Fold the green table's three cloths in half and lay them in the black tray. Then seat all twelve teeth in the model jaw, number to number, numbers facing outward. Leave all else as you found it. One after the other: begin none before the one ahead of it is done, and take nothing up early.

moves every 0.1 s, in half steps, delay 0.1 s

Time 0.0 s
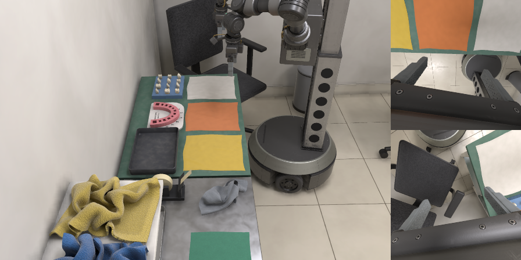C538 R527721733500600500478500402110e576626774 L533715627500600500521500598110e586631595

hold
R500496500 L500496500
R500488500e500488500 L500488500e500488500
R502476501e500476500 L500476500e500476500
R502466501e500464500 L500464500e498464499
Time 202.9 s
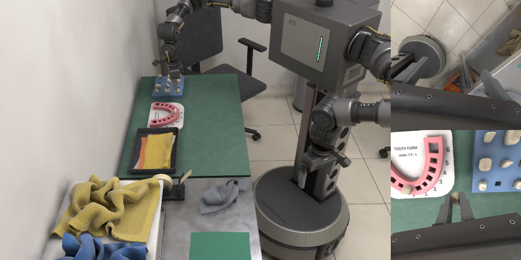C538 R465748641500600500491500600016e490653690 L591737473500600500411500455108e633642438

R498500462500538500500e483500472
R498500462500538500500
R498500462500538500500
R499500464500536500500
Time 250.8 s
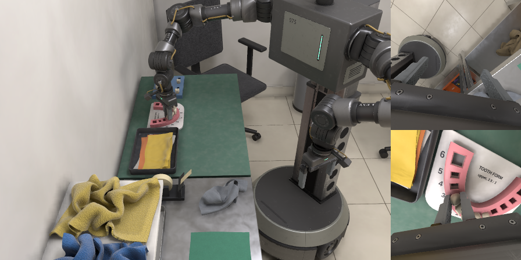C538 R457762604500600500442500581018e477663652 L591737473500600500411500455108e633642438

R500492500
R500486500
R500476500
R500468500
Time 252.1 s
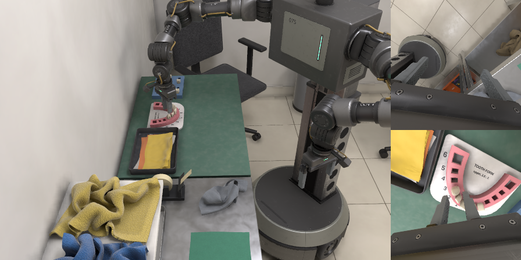C538 R457752604500600501439499579028e477657656 L591737473500600500411500455108e633642438

R501500545498480499500
R500500560500480500500
R498500570500480500500
R498500579500480500500
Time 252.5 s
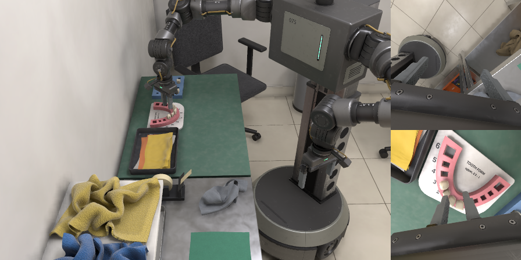C538 R457752615500600501428499569028e479656666 L591737473500600500411500455108e633642438

R498498588500480500500
R497498594500480500500
R496500600500480500500
R497500603500480500500
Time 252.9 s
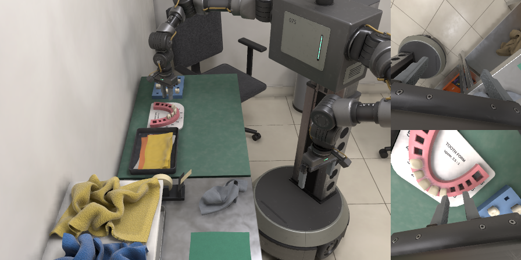C538 R456752634500600500418500557028e486655681 L591737473500600500411500455108e633642438

R497500603500480500500
R496500602500480500500
R496500602500480500503
R497498598500480500500
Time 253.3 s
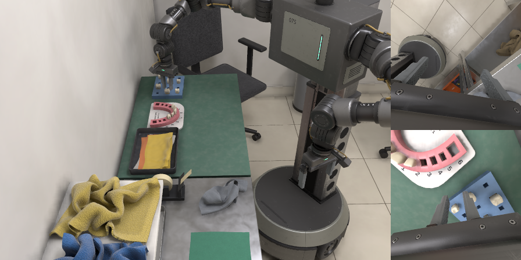C538 R455752656500600500411500545028e494654695 L591737473500600500411500455108e633642438

R498498592502480501500
R498500583502480501500
R499500577500480500500
R498500565500480500500
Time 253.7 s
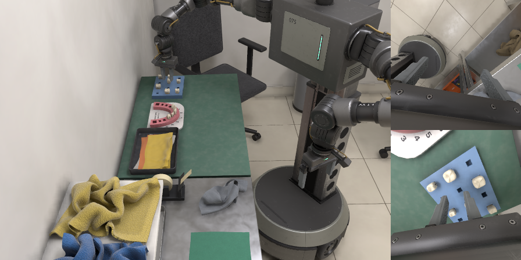C538 R454752673499600500406499533031e499653701 L591737473500600500411500455108e633642438

R497502552500480500500
R499506535500480500500
R500510524502480501500
R501510512502480501500
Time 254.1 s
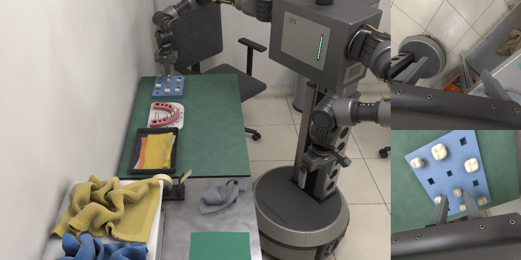C538 R454753685500600500401500516031e503653705 L591737473500600500411500455108e633642438

R500510504500480500500
R500508500500486500500
R499506497
R501504498
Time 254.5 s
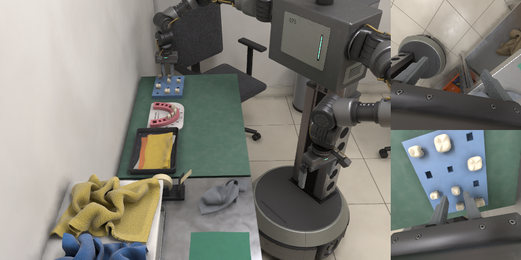C538 R454755686499600500400499505031e503654705 L591737473500600500411500455108e633642438

hold
hold
hold
R500510500
R500520500
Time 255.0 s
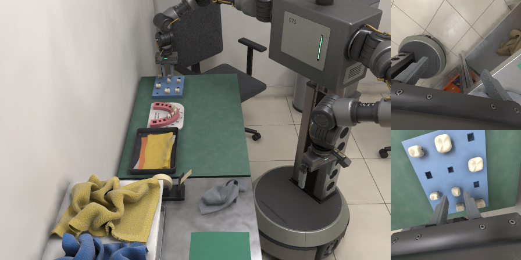C538 R454755686499600500400499505031e502654705 L591737473500600500411500455108e633642438

R500524500
R500520500e491500491
R500518500
R500518500
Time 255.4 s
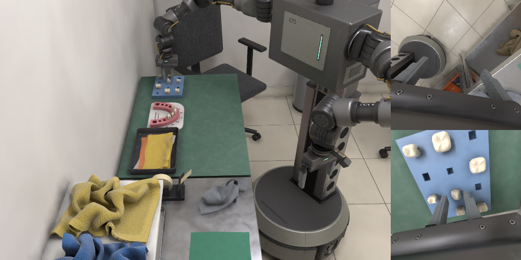C538 R454760686500600500400500505031e501655703 L591737473500600500411500455108e632641438

R502516501499500497500
R500512500
R501510498
R500508500
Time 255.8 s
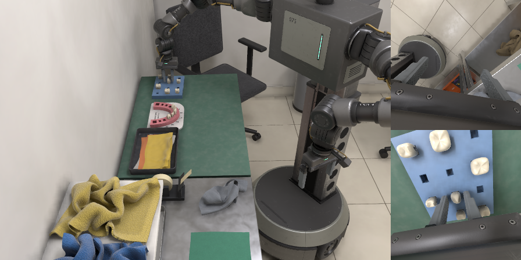C538 R454763686501600500400501505031e499656701 L591737473500600500411500455108e632641438

hold
R500500500
R500500500500500500491
hold
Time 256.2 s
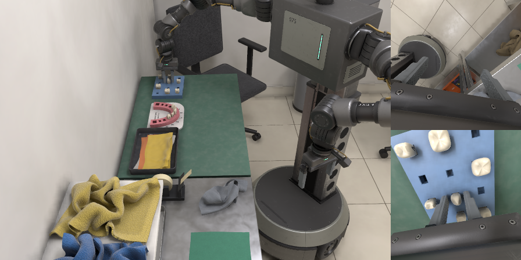C538 R454764686501600500400501505031e499656701 L591737473500600500411500455108e632641438

hold
hold
R500498500500500500478
hold
